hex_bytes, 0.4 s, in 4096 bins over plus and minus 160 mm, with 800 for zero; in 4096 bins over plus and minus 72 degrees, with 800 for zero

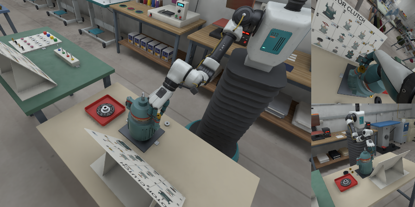R 56 546 460, 0 100 -1, -77 0 -63, 19, tips 15 30 124, 24 64 125, 6 64 125, -10 43 56, -22 42 51. Base. Camera 770, 6 71 70, 100 -8 0

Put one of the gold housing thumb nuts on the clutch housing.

8038047F97F980193BF4080580D7F9800800800800800800800800800800800800800800800
